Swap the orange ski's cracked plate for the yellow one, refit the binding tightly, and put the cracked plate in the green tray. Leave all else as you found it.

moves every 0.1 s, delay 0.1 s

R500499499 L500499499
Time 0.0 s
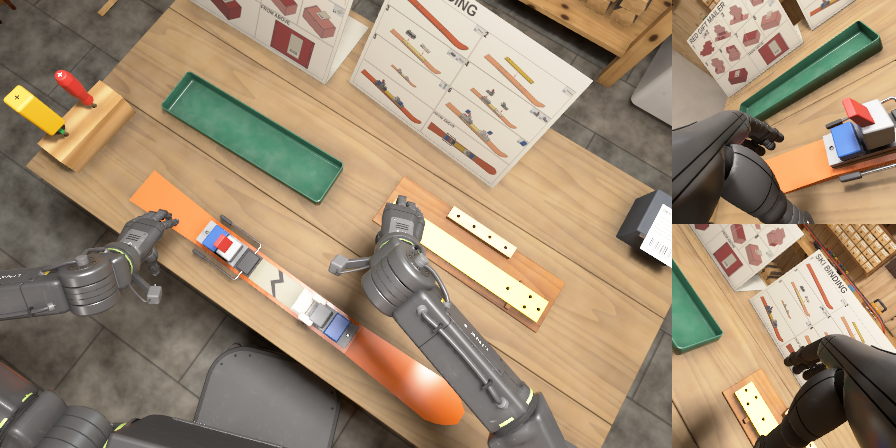C577 R523684294500600500524500597080t513490603i518589604m503590605r489590602l476588586e562644209 L422710293500600500476500403081t513510603i518411604m503410605r489410602l476412586e342667254

R500497499 L500497499
R500491499e500491501 L500490499e500491501
R500482499e500482501 L500481499e500482501
R500472499e500474501 L500472499e500473500
R500466498e499471500 L500466499e501470500
R500466498e499471500 L500467499e501470500
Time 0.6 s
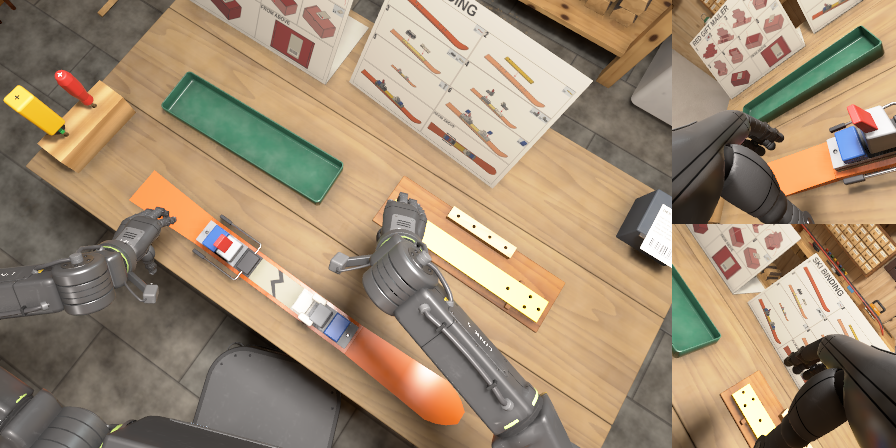C577 R523680294500600500524500597080t513490603i518589604m503590605r489590602l476588586e562639209 L422705293500600500476500403081t513510603i518411604m503410605r489410602l476412586e342663254

R500469499e499472501 L500470499e501472501
R500472499e500473501 L500472499e500472501
R500475499e500473501 L500474499e500473501
R500480499e501475501 L500480499e500476501
hold
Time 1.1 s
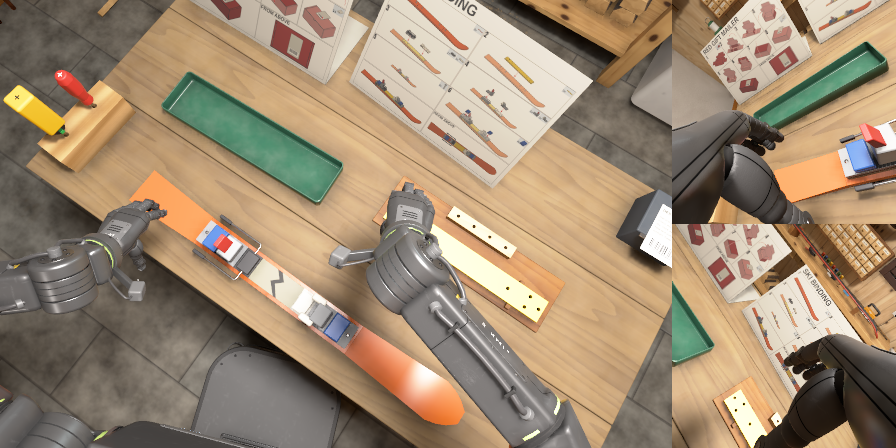C577 R523667294500600500524500597080t513490603i518589604m503590605r489590602l476588586e562628209 L422692293500600500476500403081t513510603i518411604m503410605r489410602l476412586e342651254

hold
L500498499
hold
hold
hold
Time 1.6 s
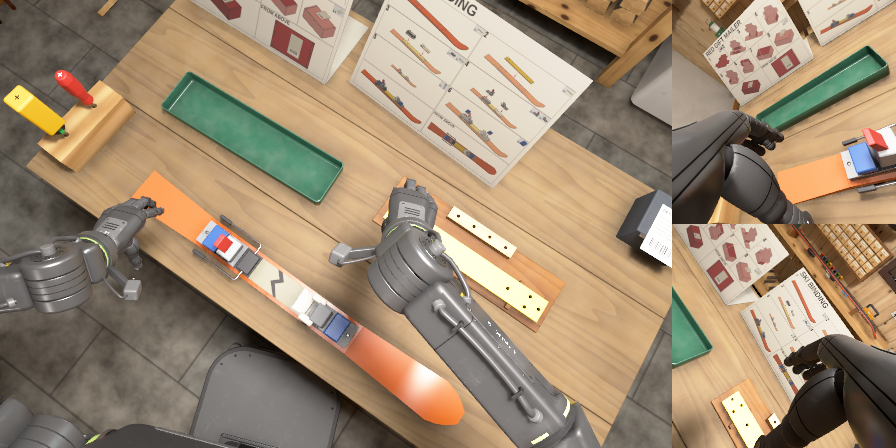C577 R523664294500600500524500597080t513490603i518589604m503590605r489590602l476588586e562624209 L422690293500600500476500403081t513510603i518411604m503410605r489410602l476412586e342647254

hold
B498504495
B493515482
B488529465
B483542450
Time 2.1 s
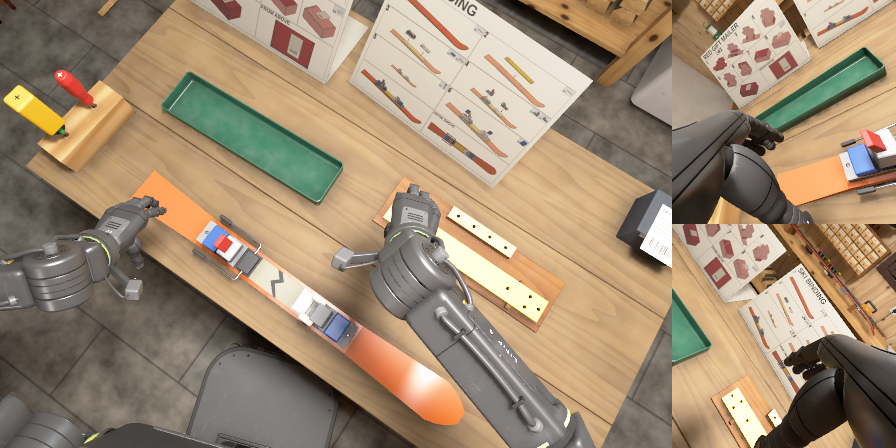C577 R524665289499600500529500596080t513490603i518589604m503590605r489590602l476588586e557624202 L423690293499600500471500404081t513510603i518411604m503410605r489410602l476412586e339647258

B480551440
B478557433
B478559430
B478557432
B480551439
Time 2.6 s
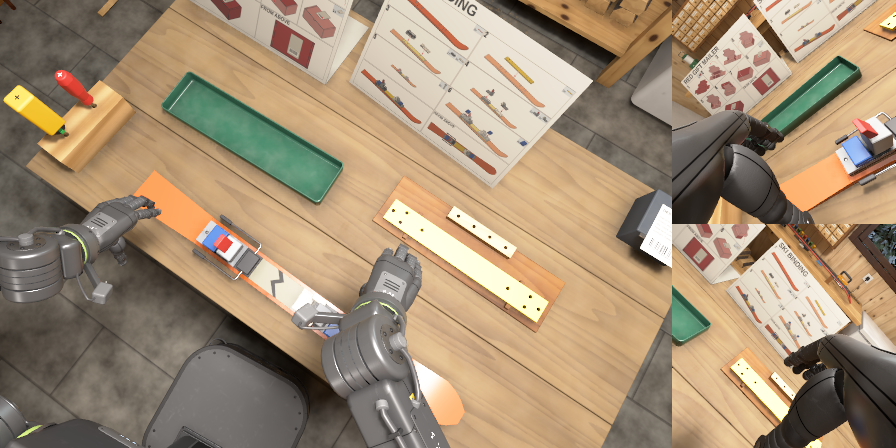C577 R515664267500600500550500587080t513490603i518589604m503590605r489590602l476588586e529624175 L418690294500600500450500413081t513510603i518411604m503410605r489410602l476412586e330647280

B484541450
B488529465
B494515482
hold
hold
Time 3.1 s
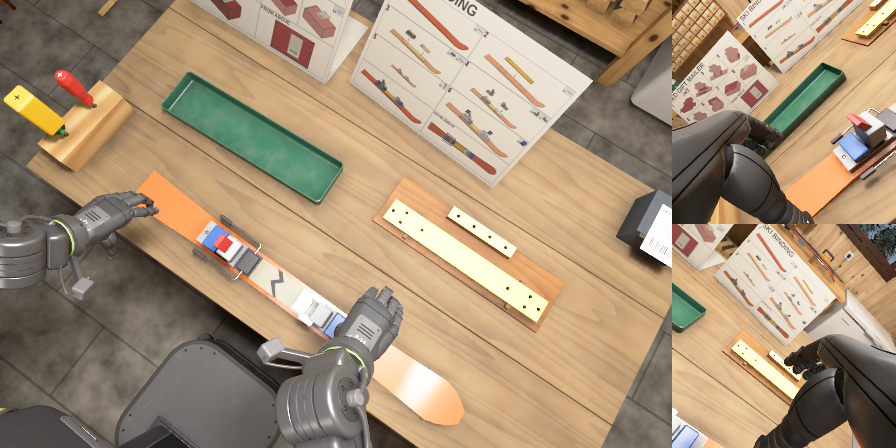C577 R509664258500600500559500581080t513490603i518589604m503590605r489590602l476588586e514624164 L416690295500600500441500419081t513510603i518411604m503410605r489410602l476412586e328647290

hold
hold
hold
hold
hold
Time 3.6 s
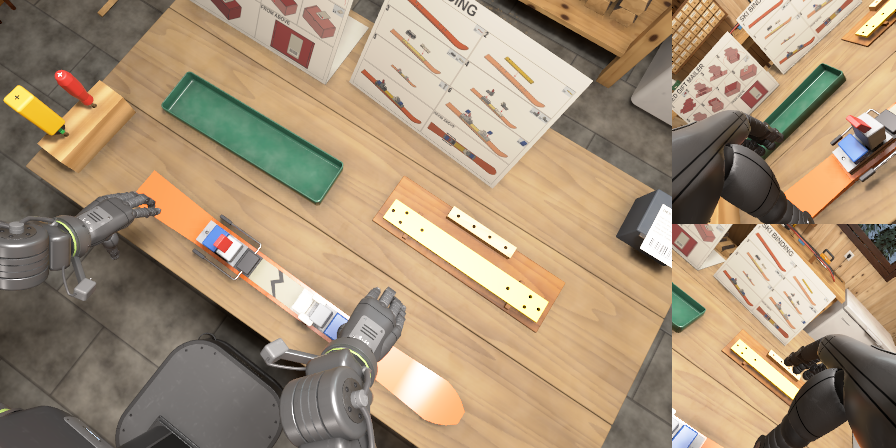C577 R510664258500600500559500581080t513490603i518589604m503590605r489590602l476588586e514624164 L416690295500600500441500419081t513510603i518411604m503410605r489410602l476412586e327647290

hold
hold
hold
R496520498t500501500i500499500m500499500r500499500l500499500 L508511501t500499500i500501500m500501500r500501500l500501500e510493504
R494540498t500505501i500495501m500495500r500495500l500497502 L518522504t500496501i500505501m500505500r500505500l500503502e521490509
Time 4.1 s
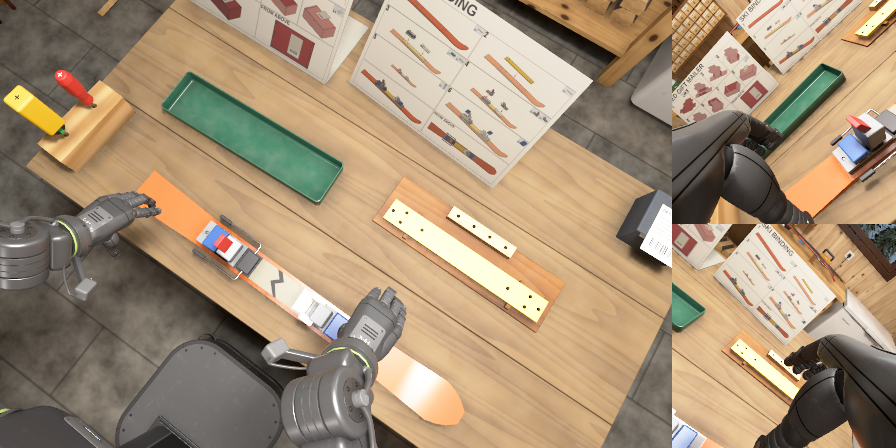C577 R510664258500600500559500581080t513490603i518589604m503590605r489590602l476588586e514624164 L417690295500600500441500419081t513510603i518411604m503410605r489410602l476412586e327647290

R493558497t500504501i500494501 L526532507t500496501i500506501e531490513
R493563497t500506501i500494501m500495500r500495500e514523508 L529535508500499500500t500493501i500506501m500505500r500505500
R491565497500499500500m500495500r500496500l500498501e516529510 L529536507t500496501i500502500m500501500r500505500l500503501
R490565496t500510502i500496501m500498500l500497502e515529512 L528536507t500489502i500505501m500502500l500503502
R490564496t500501500i500499500m500498500l500499501e515532514 L528536506t500499500i500501500m500502500r500502500l500501500
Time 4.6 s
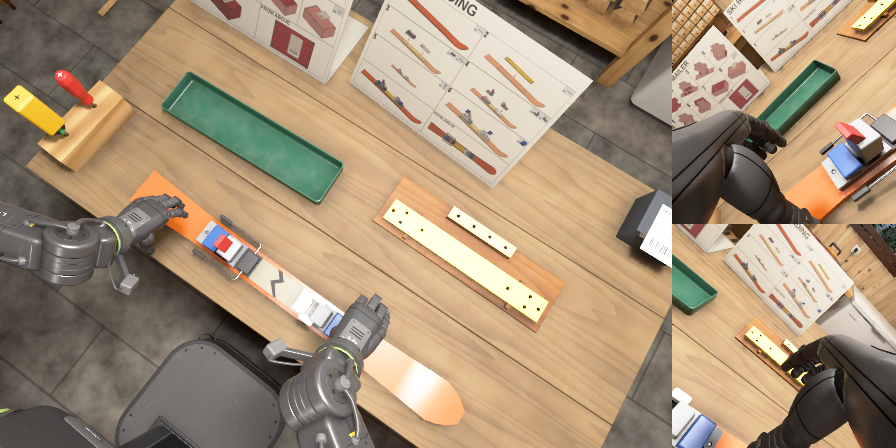C577 R507690257500600500559500581070t513498605i518581606m503582605r490582602l476584588e520633168 L428704299499600499442499419072t513502605i518419606m503416605r490418602l476417588e341644296

R490564496t500507501i500497500m500498500r500499500l500498501e515535515 L527537506t500495500i500503500l500501501e537515516
R491563497t500515500i500493500m500495500e514536516 L526537506t500486500i500508500m500505500
R492563497t500499500i500501500m500499500e511534517 L522537505t500502499i500499500m500502500
R494560498501499500500t500493499m500501500e509537516 L515538504t500506499
R495554497i500505499e507536514 L508536501m500499500
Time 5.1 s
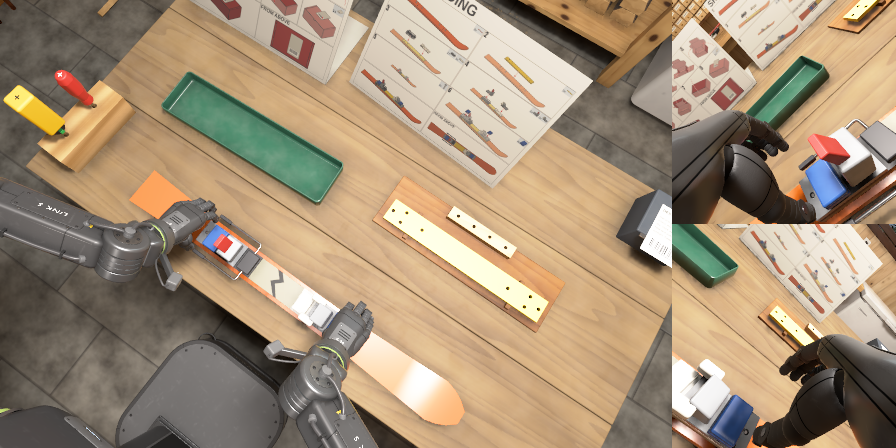C577 R504716256500600500558500581063t513503606i518579606m503580605r490581602l476582589e525646174 L438719301499600499442499419064t513498605i518421606m503420605r490419602l476418589e355650301

R496538498e506528508 L503526500
hold
hold
L499501499
hold
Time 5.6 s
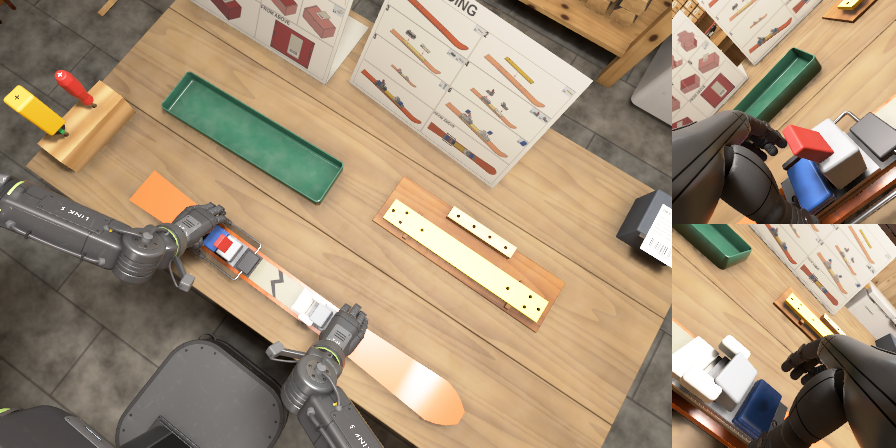C577 R503726256500600500558500582070t513498605i518581605m503581605r490581602l476582589e526653176 L439726301500600500442500419070t513502604i518420606m503419605r490419602l476418589e357654302

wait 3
L499499499
hold
hold
R500511499t500503500i500496500m500496500r500495500l501497501 L500511499501499500500t500496500i500503500m500504500r500504500l500504502
R500522500500501501500 L500522500
R500524500t500503500i500496500 L500524500r500504500
R500518500t500502500i500497500m500499500r500499500l500499501 L500518500t500496500
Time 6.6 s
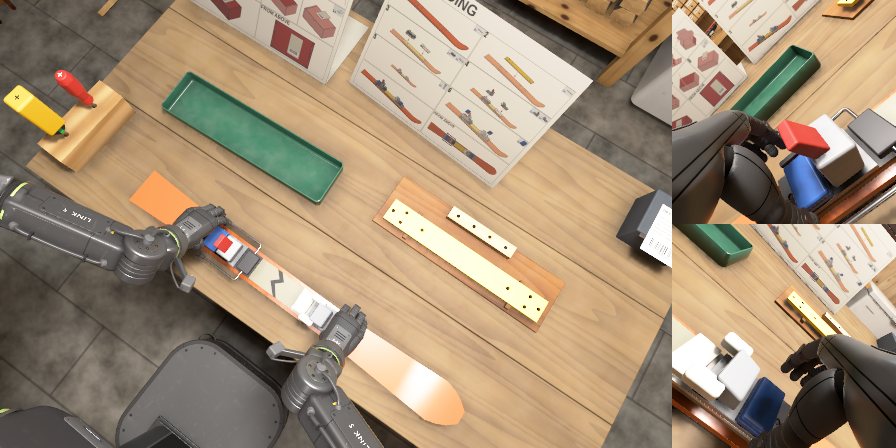C577 R503728256500600500558500581065t513500605i518578605m503578605r490578602l477579590e526655177 L439728301500600500442500418064t513499605i518422606m504422605r490422602l476421590e358655302

R500509499t500511501i500493501m500497500 L500509500t500489500i500504500m500503500
Rt500499500i500499500m500499500 Lt500499500i500499500m500501500
Rt500499499i500502500 Lt500503500i500500499
Rm500501500 Lm500499500
hold
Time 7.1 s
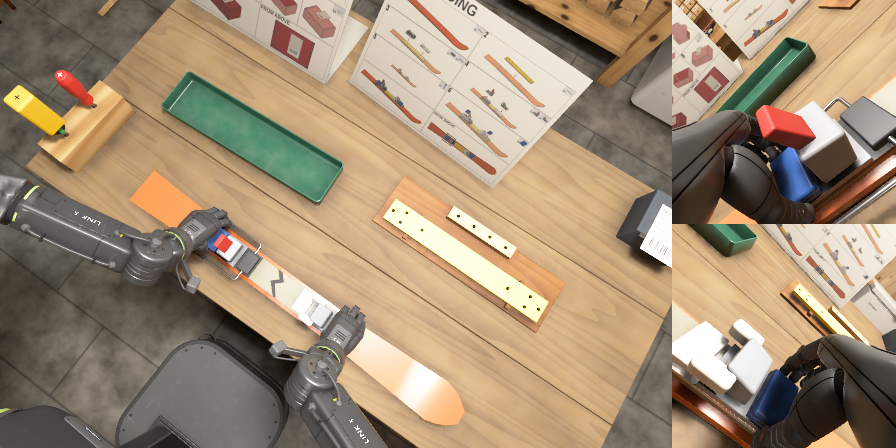C577 R503733256499600500558500581058t513504605i518574605m503576605r490577602l477577591e527658178 L439733301500600500442500418058t513494605i518423606m504425605r490423602l476422591e359658303

hold
Rt500506500i500494500m500494500r500495500l500495501 Lt500495500i500507500m500506500r500506500l501505501
Rt500511500i500488500m500488500r500489500l500489501 Lt500489500i500512501m500512500r500511500l501511501
Rt500513500i500488500m500488500r500488500l500489500 Lt500489500i500513501m500512500r500512500l500512501
Rt500505500i500499500m500499500r500494500l500497499 Lt500490500i500505500m500505500r500505500l500504500
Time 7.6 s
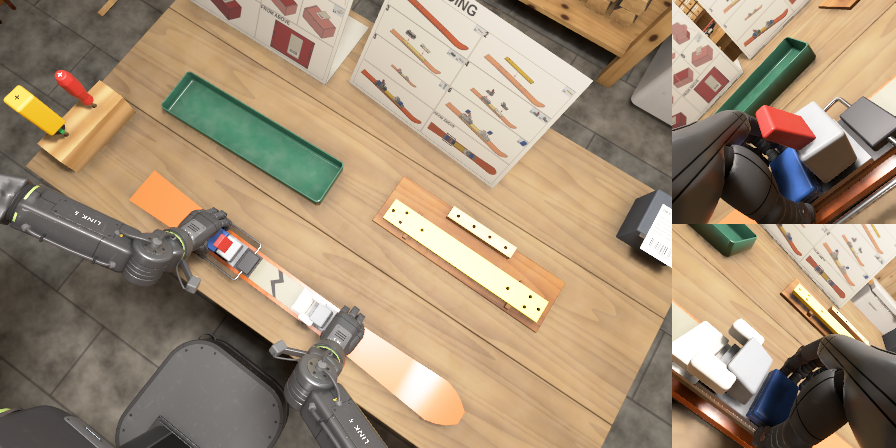C577 R503733256499600500558500581046t513510604i518569605m503569606r490567602l477566593e526658178 L439733302500600501442500418047t513491605i518432606m504432606r490433602l477432592e359658303

Rt501517498i500493499m500498499 Lt500493499i500503499m500501499r500503500l500502500
Rt503533492i499485498m500493498 Lt502476495i500511498m500505498
Rt504541486i499478496m500488497 Lt503462488i499521496m500511497
Rt504539486 Lt504460486i499523495m500513497
Rt504541484i500474494m500484496r500496500l500496500 Lt504459485i499527494m500517496r500502500l500502500
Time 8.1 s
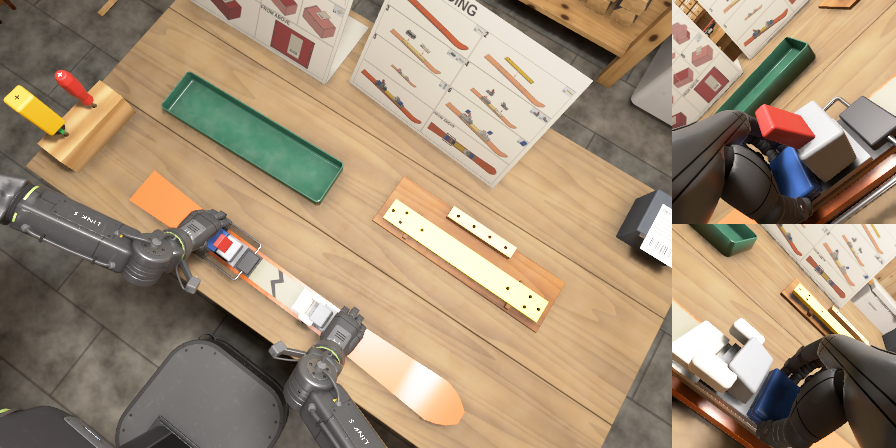C577 R503733256499600500558500581044t513513604i517570605m503570605r490566602l477568592e527658178 L439733301500600500442500418044t513488604i517431605m503431605r490436602l477434592e359658303

Rt504540484 Lr500504500l500504500
R500498500 L500498500t504460485
R500496500t504538486i499475495m501485497 L499496500t503462487i500525495m501515497
R500491500t503535488i499477495m501486497 L499491499t503465489i500522495m501514497
R500483500t503533489i499478496 L499483499t502468491i500520496m500513497
R499480499t502531491i500480497m500487498e499487496 L499480498t502471492i499518496m500512497
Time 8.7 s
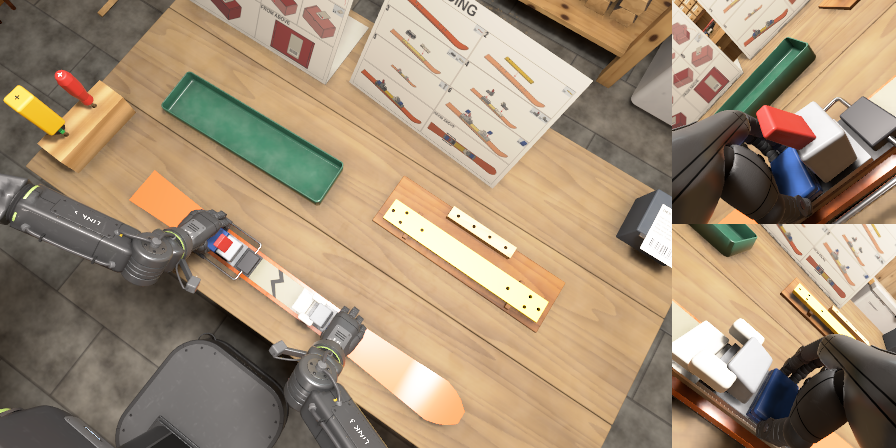C577 R503733256499600500558500581044t513513605i518569605m504570605r490562602l477564592e527657177 L439733302500600500442500418044t513488605i518432606m504431605r490439602l477438592e359658303

R499486499t502529492m500488498 Lt502473494i499518497
R499493499t502528492i500481497 Lt502475494i499517497m500511498
Rt502527493 L500498500
Li499516497
Rt502529492i499480497 Lt502471493i500519497m500512498
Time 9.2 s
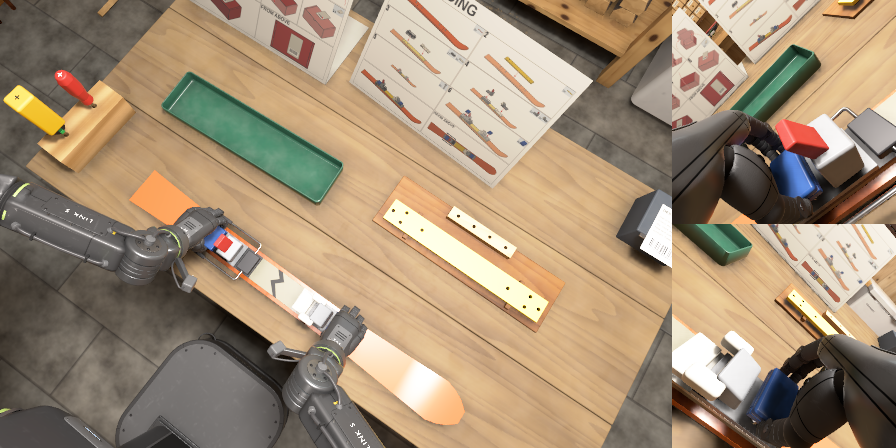C577 R503728256499600500559500581044t513513605i518570605m504570606r490562602l477564592e526654176 L439728301500600500442500418044t513489605i518432605m503431605r490439602l477438592e358656302

R503499499t503531491m500487497 L500499501t503466490i500521496m500513497
R522500495e504508484 L501501510i500522496e502498499
R544502491t503532490i499479496e506514468 L503503520e501499500
R563504486t503533490e506514459 L504504528i499521496e500500500
R570504484500500499500i499478496e503512461 L505504532m501513497e501502501
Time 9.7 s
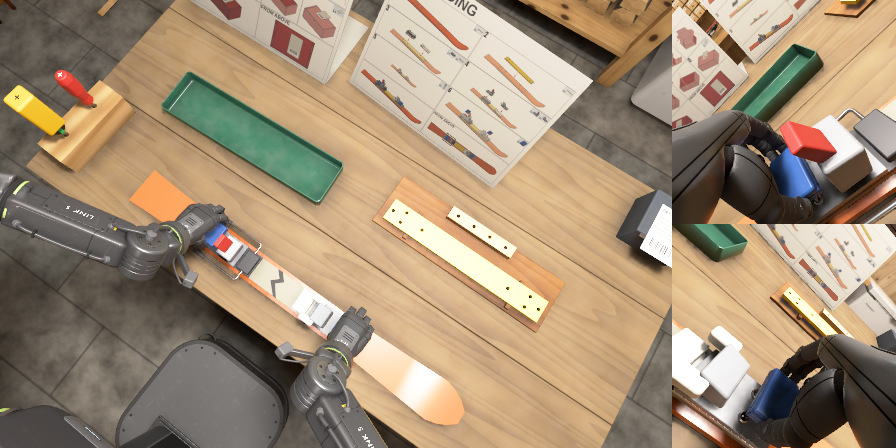C577 R508728255499600500558500581044t513513605i518569605m503570605r490562602l477564592e527656172 L440728304500600500442500418044t513488605i518432605m503432606r490439602l477438592e358655302

R572504484e502514464 L505504533e502504501
R572503484 L505505534e505503501
R572504484 L505505534t503468491
R572504484500500499500 L505505534
R571504484 L504505533
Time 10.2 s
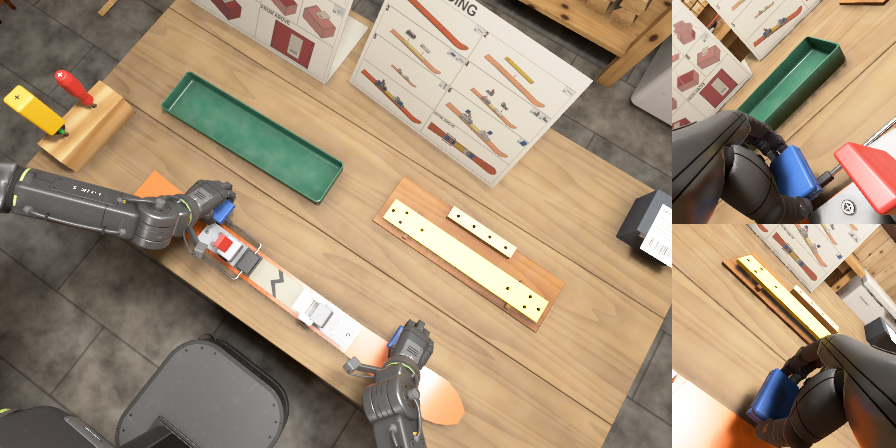C577 R540730248500600500558501581044t513513605i517569605m503570605r490562602l477564592e528662157 L443731319500600500442500418044t513489605i518432605m504432606r490439602l477438592e359657303

R571503484 L504506531
R571503485 L503510526
R568506486 L503514520
R555515489e502509518 L501518512
R538526492500500498500e502511520 L500520505
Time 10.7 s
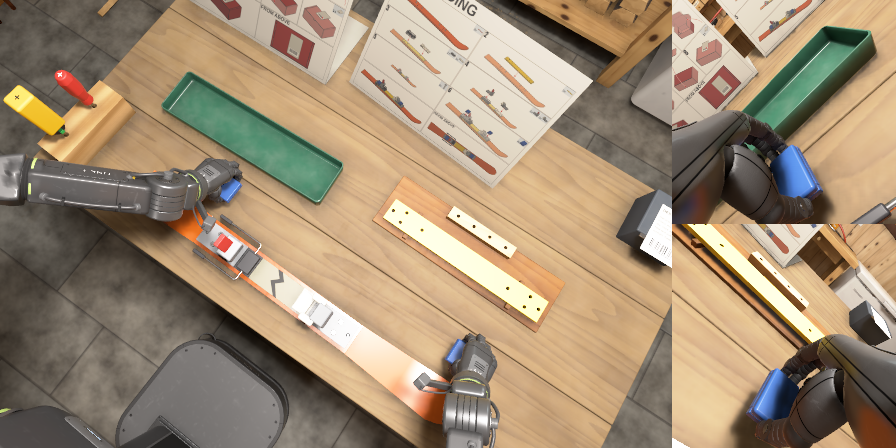C577 R566732242499600499558501581044t513513605i517569605m503570605r490562602l477564592e528664157 L445734330500600500442500418044t513489605i518432605m504432606r490439602l477438592e362659303

R520527495t502533489 L499519502
R508522498 L499516500
R501513499 L499512500
R498508500 L499507499
L499503499
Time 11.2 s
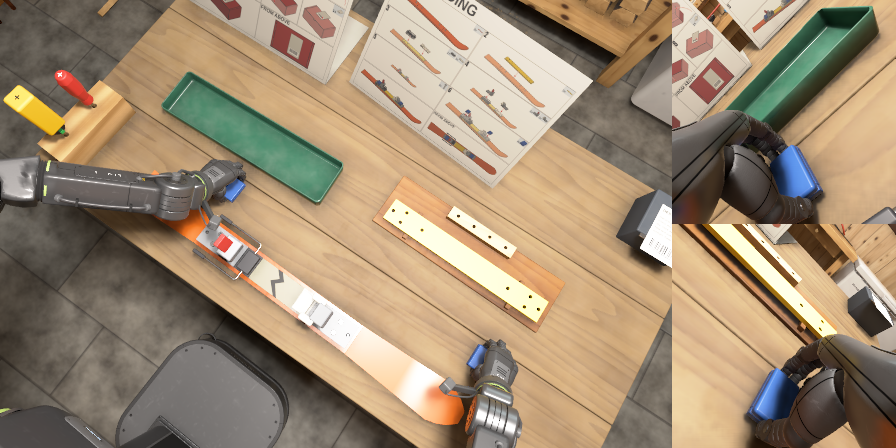C577 R577741240501600499558500581044t513513604i517569605m503570605r490562602l477564592e528667162 L445741331500600500442500418044t513489605i518432605m504432606r490439602l477438592e364663304

hold
hold
hold
Lt502469491i500520496
hold
hold
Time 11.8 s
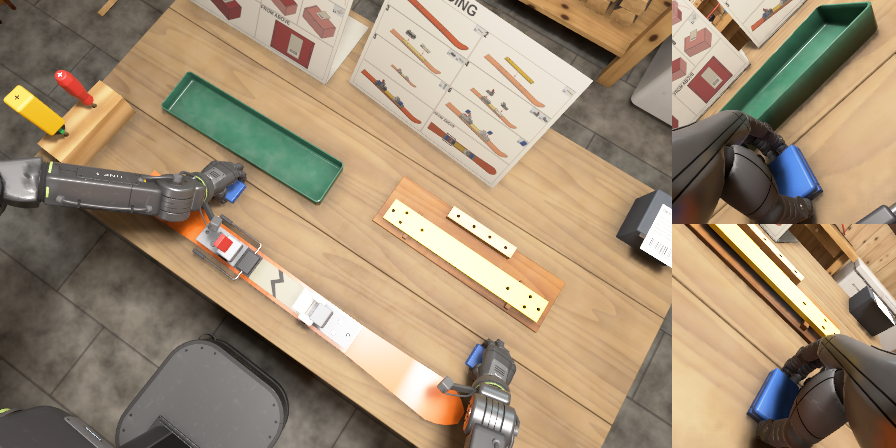C577 R577742240501600499558500581044t513513604i517569605m503570605r490562602l477564592e528668162 L445742331500600501442500418044t513489605i518432605m504432606r490439602l477438592e364664304

hold
hold
R498499499t500518497i500489499m500493499 L499500500t501484498i499510499m500506499
Rt499500500i500499500m500499500 Lt500500501i500501500m500501500
R498497499t500499500i500501500m500501500r500501500l500501500 L499498499t500501500i500499500m500499500r500499500l500499500
R498494500t500499500i500502500m500502500r500502500l500502500 L499494499t500501500i500498500m500498500r500498500l500498500
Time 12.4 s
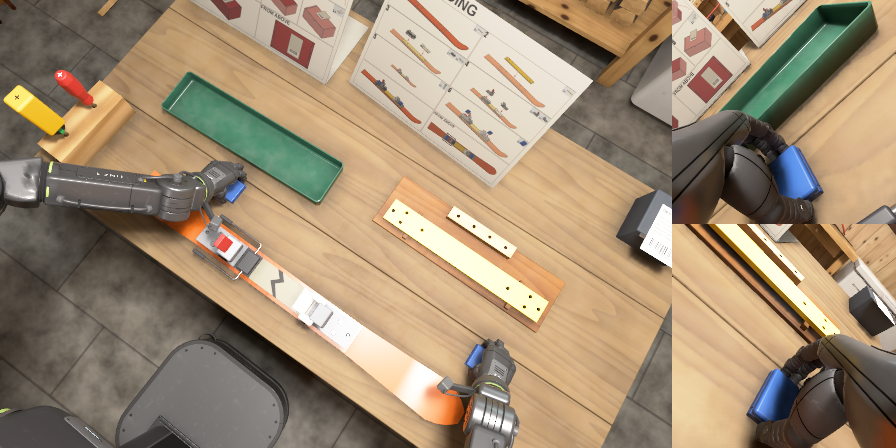C577 R576742240501600499558500581046t512511605i517570605m503570606r490562602l477564592e528668162 L445742331500600501442500418047t513491605i518432606m504431606r490439602l477438592e364664304

R499485500t501499500i500502500m500503500r500503500l500503500 L499486499t500500499i500497500m500497500r500497500l500497500e499489499
R498475500t500498500i500503500m500503500r500504500l500504500 L499478499t500502499i500497500m500497500r500496500l500496500
R497459499t500490499i500508500m500508500r500512500l500510499 L499470499t500508499i500492500m500492500r500487500l500487499
R493447498t500486500i500513500m500512500r500516500l500513498 L498466500t500512500i500488500m500488500r500484500l500484497
R479445495t500487500i500512500m500511500r500515500l500513497 L499465499r500484500l500486497
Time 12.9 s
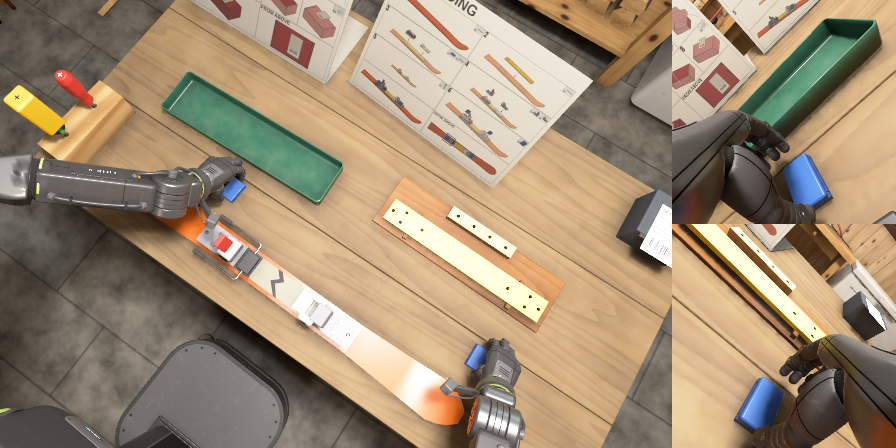C577 R576731240501600499558500581065t513502604i517580606m503579606r490574603l477576591e528664158 L445734331500600501442501418063t513498604i518422606m504422606r490427603l477425591e362659303

R463451492500500501500t500493500i500505500m500505500r500509500e495483471 L499464500i500496499m500496499
R449461489i500499500m500500499e494488468 L499464500t500501500
R441468487i500497500l500502499e493494467 L499464500
R437474486500500501500e492498467 L499464499
R436475486 L499464499
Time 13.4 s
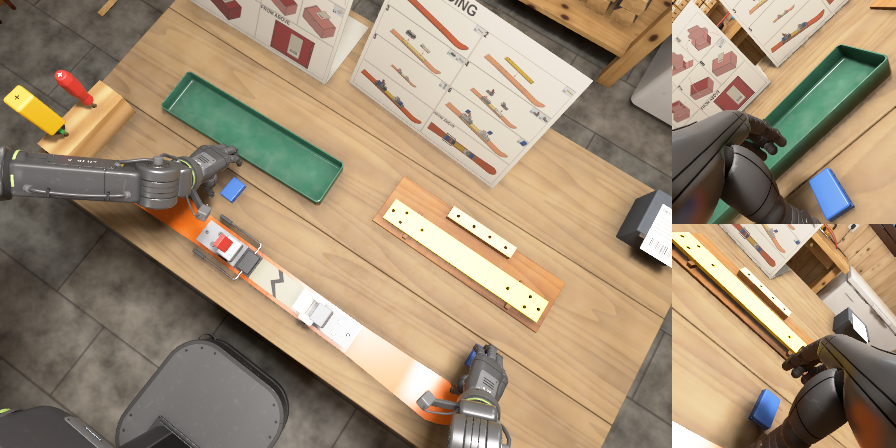C577 R560716237501600500558499581075t513495604i517583606m503584605r490583603l477582589e526660148 L445721331500600501442501418073t513503604i518418605m504418605r490418602l477418589e360653302

R436476486 L499463499e497482495
R439477487 L499465499
R455484490 L499475500
hold
R490497497 L500495500
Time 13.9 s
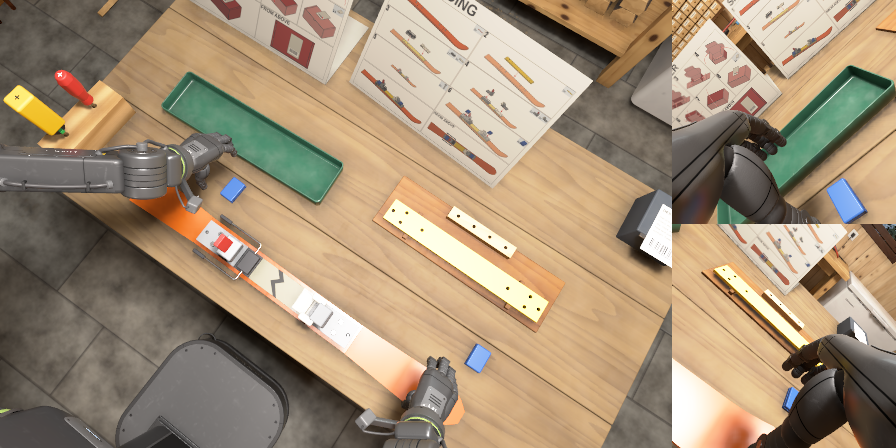C577 R537707232501600500558499581075t513495604i517583605m503584605r490583603l477582589e523661137 L445708331500600501442500418073t513503604i518418605m504418605r490418602l477418589e358647300

hold
hold
hold
B500504500
B500516501
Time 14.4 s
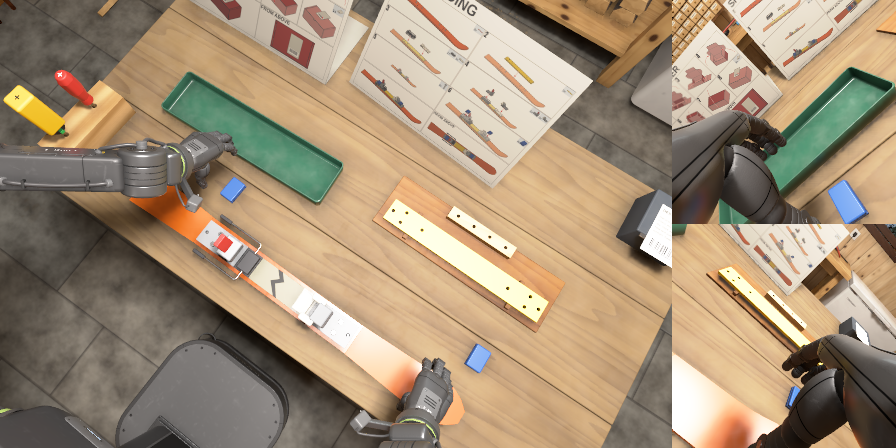C577 R536707232500600500558500581075t513495604i517583605m503584605r490583603l477582589e523661137 L445708331500600501442500418073t513503604i518418605m504418605r490418602l477418589e358646300

B500532501
B500546502
B499554503
B499554503
B499548502
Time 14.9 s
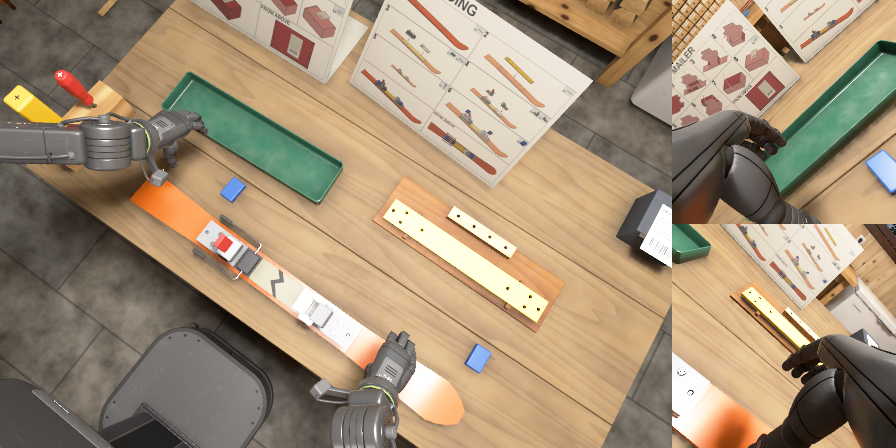C577 R519707245500600500557500582075t513495604i517583605m503584605r490583603l477582589e509661148 L427708344500600500443500418073t513503604i518418605m504418605r490418602l477418589e343647310

B500535501
B500519501
R503501497
hold
hold
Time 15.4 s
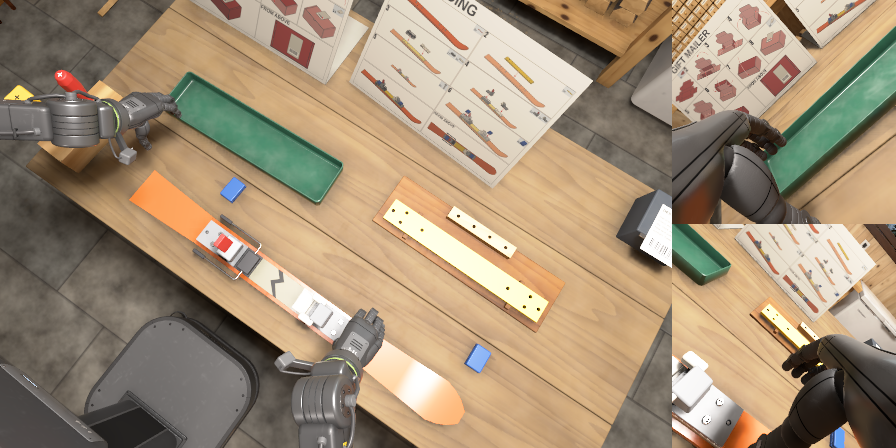C577 R510708252500600500557500582075t513495604i517583605m503584605r490583603l477582589e497661157 L417708350500600501443500418073t513503604i518418605m504418605r490418602l477418589e330646319

hold
hold
hold
hold
hold
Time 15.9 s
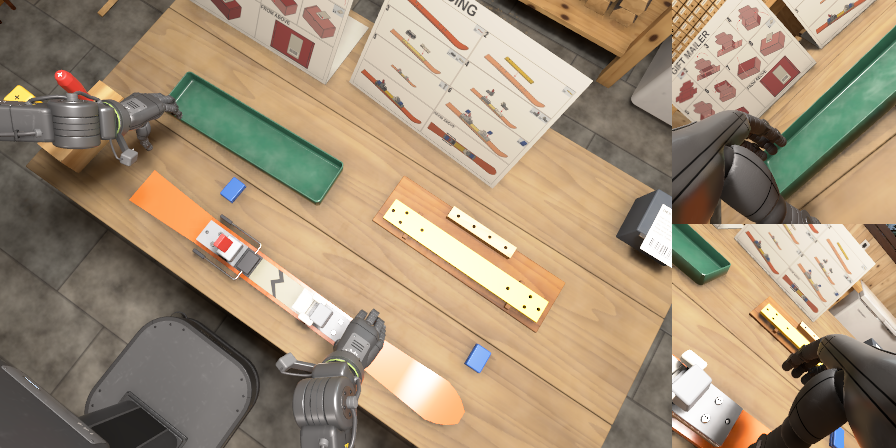C577 R509707252500600500557500582075t513495604i517583605m503584605r490583603l477582589e497661157 L417708350500600500443500418073t513503604i518418605m504418605r490418602l477418589e330646319

L494478505498500497500
L489458512496500494500
L484440517494500491500
L481436519493501490500e477491492
L474442524491501487500e473497492
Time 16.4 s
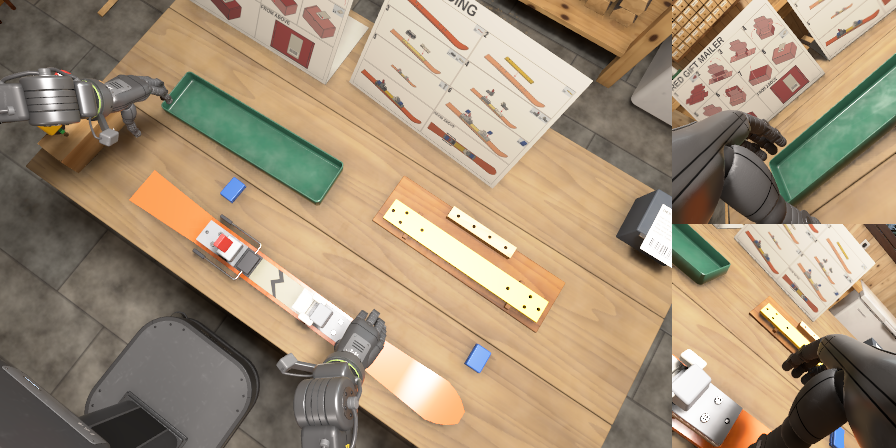C577 R509707252500600500557500582075t513495604i517583605m503584605r490583603l477582589e497661157 L414695354506600496443500418073t513503604i518418605m504418605r490418602l477418589e326645317

L466452529489501484500
L453469532486501480500
L443484533485501478500
L434494529484501477500
L430496524485501477500
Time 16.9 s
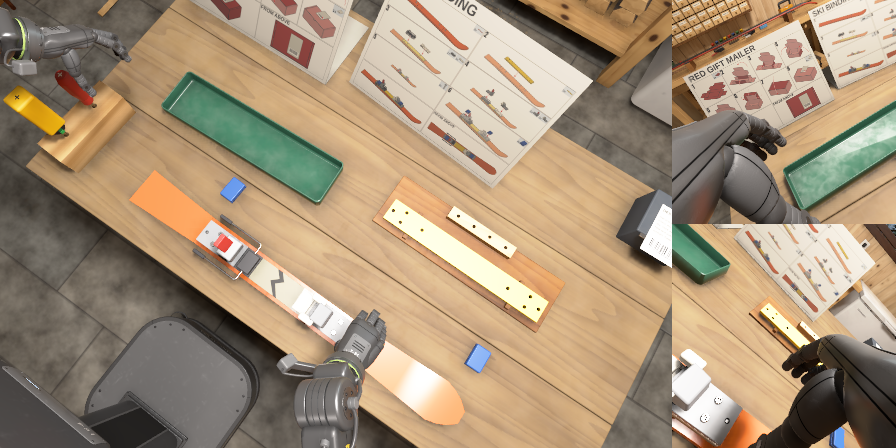C577 R509707252500600500557500582075t513495604i517583605m503584605r490583603l477582589e497661157 L399680365529593478442499419073t513503604i518418605m504418605r490418602l477418589e312649314

L428495516486501479500
L428493510486500480500
L429493504487501481500
L429495500487501482500
L429501496488501483500
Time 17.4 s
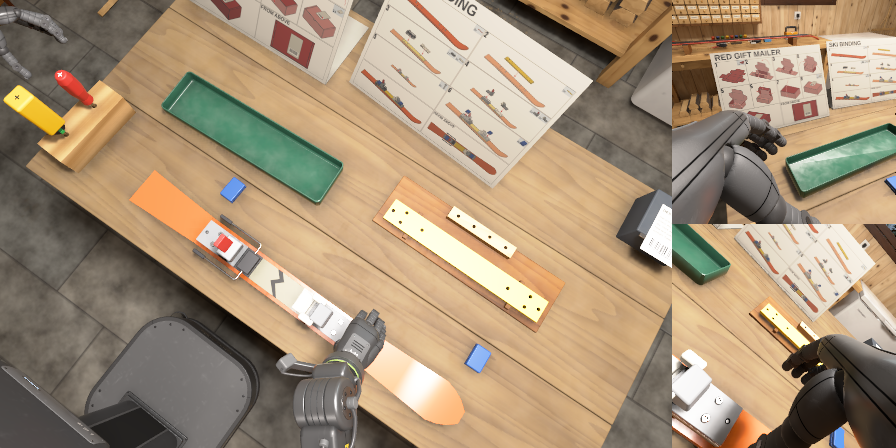C577 R509707252500600500557500582075t513495604i517583605m503584605r490583603l477582589e497661157 L368677371556573459441500419073t513503604i518418605m504418605r490418602l477418589e294661307

L431509493488501484500
L438523491490501486500
L448537490491501488500
L465551492
L483558494
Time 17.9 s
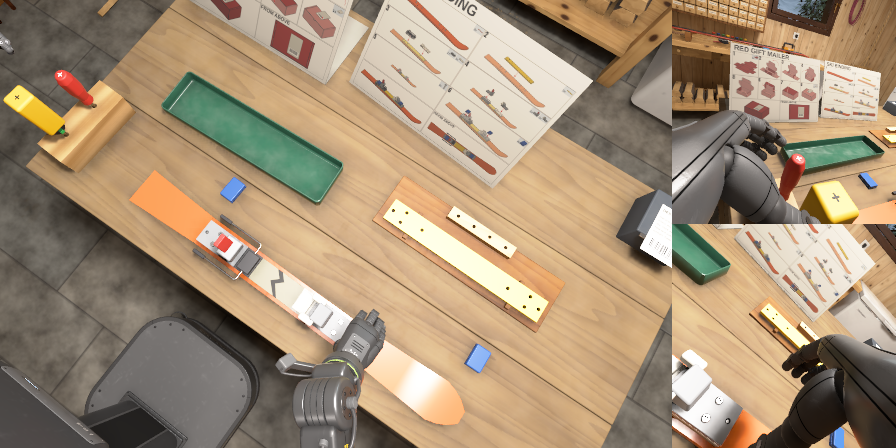C577 R509707252500600500557500582075t513495604i517583605m503584605r490583603l477582589e497661157 L346684369567555450440501420073t513503604i518418605m504418605r490418602l477418589e286666301

L502554490499500499500
L515544486
L516526486
L510512490
hold
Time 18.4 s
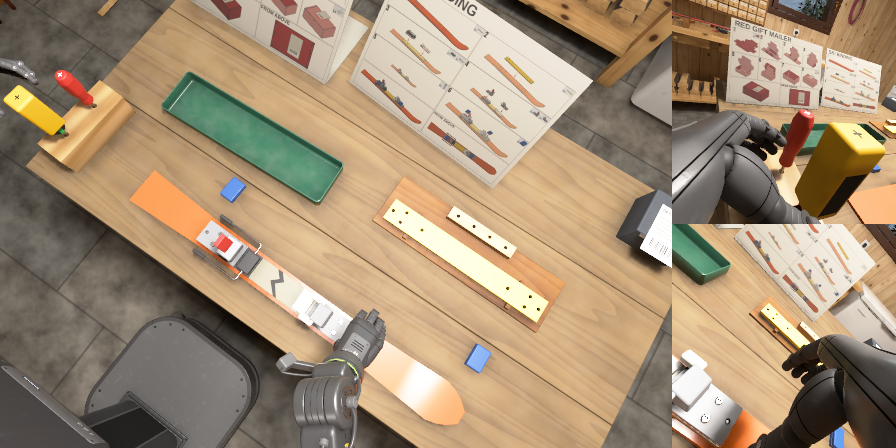C577 R509707252500600500557500582075t513495604i517583605m503584605r490583603l477582589e497661157 L348702365568553449440500420073t513503604i518418605m504418605r490418602l477418589e284669298

L501500498
hold
hold
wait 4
L508500493t500494500i499507500m500506500r500504500l500502501
L516502487499501499500l500506503
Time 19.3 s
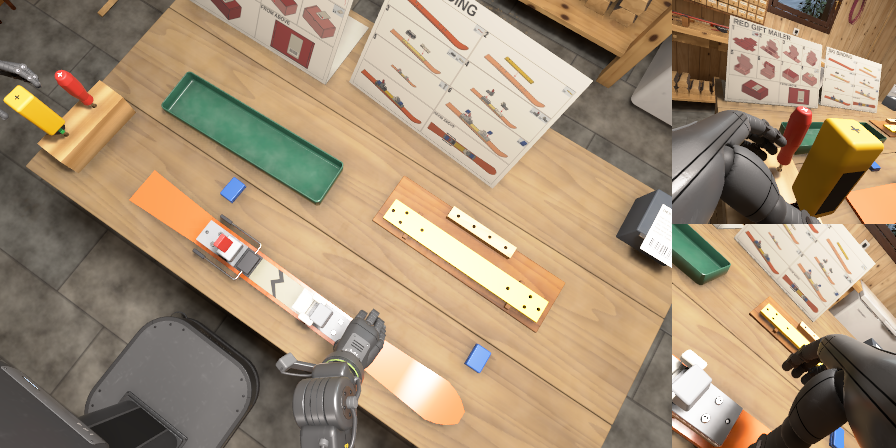C577 R509707252500600500557500582075t513495604i517583605m503584605r490583603l477582589e497661157 L348703364568553450440500420070t513502604i518420605m504419605r490418602l477418589e283670298

L523503482t500494500i500506500m500506500r500504500l500502501
L524504481t500495500i500503500m500502500r500505500l500504502
L520503484500500499500t500488500i500507500m500504500
L514502488t500499500i500501500m500501500
L508501493
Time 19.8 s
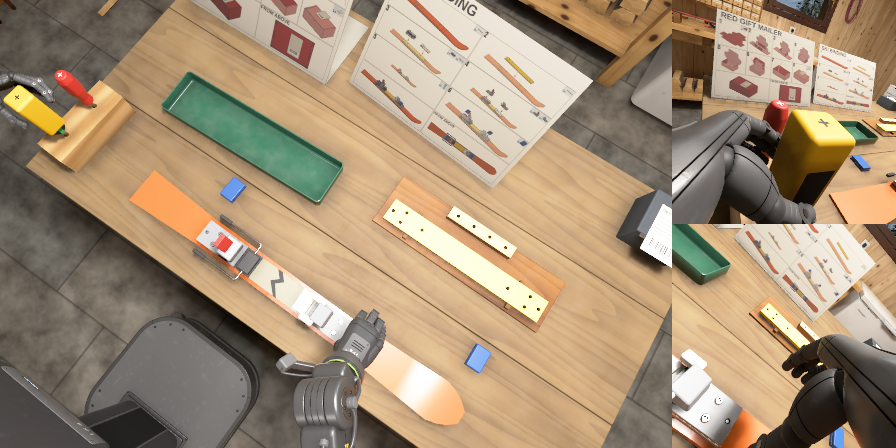C577 R509707252500600500557500582075t513495604i517583605m503584605r490583603l477582589e497661157 L356704358568552449440500420051t513491604i518429605m504426605r490425602l477424591e282670296

hold
hold
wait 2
Lt500494500i500507500m500506500r500505500l500506500
Lt500488500i500513500m500511500r500511500l500512500
Lt500488500i500513500m500512500r500511500l500512500
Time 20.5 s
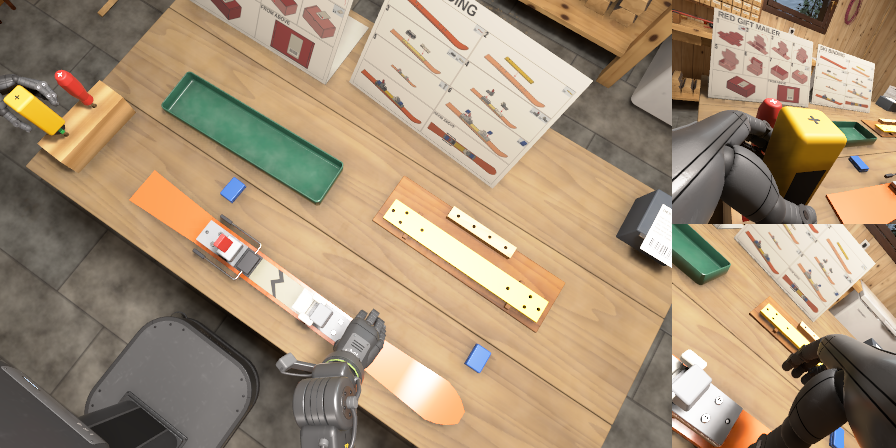C577 R509707252500600500557500582075t513495604i517583605m503584605r490583603l477582589e497661157 L358705357568552449440501420054t513494604i518428605m504427605r490426602l477426592e281670296

Lt500496500i500501500m499505500l500505500
Lt501490499i500504500m500499500
Lt502473493i500512498m500502499r500504499
Lt504460484i499521494m500508497r500506499
Lt504462485i499522494m500510497
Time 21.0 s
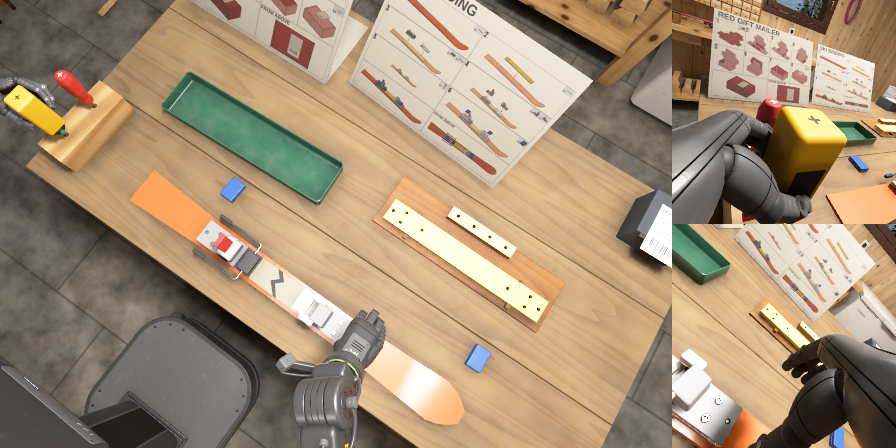C577 R509707252500600500557500582075t513495604i517583605m503584605r490583603l477582589e497661157 L358705357568552449440501420037t513484604i518435605m504434605r490435602l477436592e282670296

Lt504461483i499526492m500514496l500503500
Lr501507498l500504500
L499497498r501508498
L499495498t503462484m501513497r501507499
R495497503504501501500 L499483499t503464485i500524493m501512497r500506499
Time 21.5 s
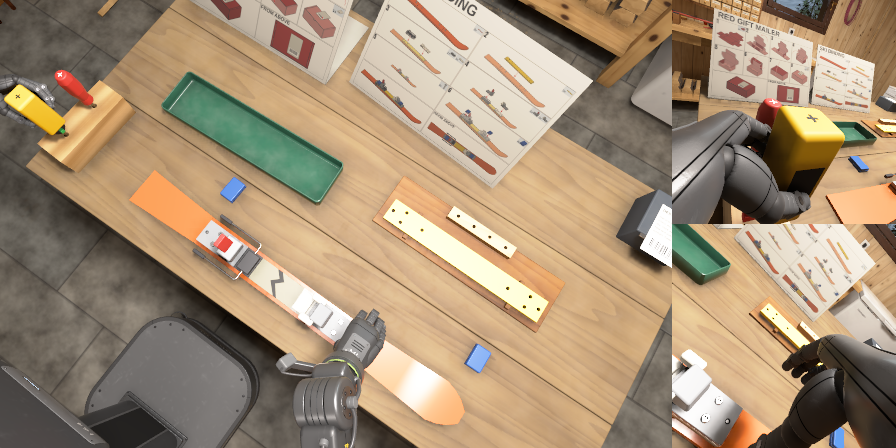C577 R509707252500600500557500582075t513495604i517583605m503584605r490583603l477582589e497661157 L358705357568552449440501420036t513484604i517436605m503435605r490436602l477439592e281670296

R486493510511503504500 L500465499t503466488i500522495m501510498
R478489517518505507500 L501449499t502470490i501519496r500505499
R474486521523505509500 L502439498t502472491m500509498
R472486523524506509500 L513442496500498500500t501474492i500518496m500508498
R471486524525506509500 L531453492500496500500t501476493i499516496
